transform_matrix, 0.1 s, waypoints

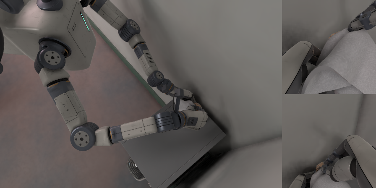R 583 -209 130, 13 62 -77, 98 -22 -1, 0, tips 18 39 124, 17 51 125, 6 45 63, -10 43 56, -22 42 51. L 567 -192 16, 34 -69 -64, -92 -39 -7, 22, tips 15 -21 125, 15 -72 126, 6 -45 63, -10 -43 56, -22 -41 51. Camera 440 -467 855, -12 38 -92, 99 13 -7
right matrix: 0.172 0.976 0.133 0.583 0.752 -0.217 0.623 -0.209 0.637 -0.007 -0.771 0.130; gripper: 0.000; thumb: 0.018 0.039 0.124; index: 0.017 0.051 0.125; middle: 0.006 0.045 0.063; ring: -0.010 0.043 0.056; little: -0.022 0.042 0.051
left matrix: 0.201 -0.919 0.339 0.567 -0.608 -0.389 -0.692 -0.192 0.768 -0.067 -0.637 0.016; gripper: 0.022; thumb: 0.015 -0.021 0.125; index: 0.015 -0.072 0.126; middle: 0.006 -0.045 0.063; ring: -0.010 -0.043 0.056; little: -0.022 -0.041 0.051

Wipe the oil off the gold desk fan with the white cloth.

right matrix: 0.161 0.977 0.139 0.585 0.755 -0.213 0.621 -0.200 0.636 0.005 -0.772 0.128; thumb: 0.021 0.077 0.103; index: 0.026 0.015 0.102; middle: 0.006 0.045 0.062
left matrix: 0.205 -0.917 0.341 0.567 -0.602 -0.393 -0.695 -0.192 0.772 -0.063 -0.633 0.016; gripper: 0.007; thumb: 0.018 -0.056 0.113; index: 0.020 -0.039 0.113; ring: -0.011 -0.043 0.055; little: -0.021 -0.041 0.052
